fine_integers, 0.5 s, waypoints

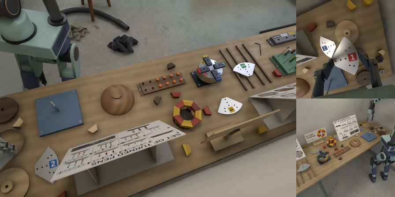R 553 144 985, 0 -1 -100, 36 -93 1, 91. Base. Camera 606 616 1662, -46 1 -89, -13 99 8
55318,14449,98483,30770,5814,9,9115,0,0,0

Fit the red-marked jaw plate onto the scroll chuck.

44314,30072,98545,31259,2798,25,7500,0,-1,0
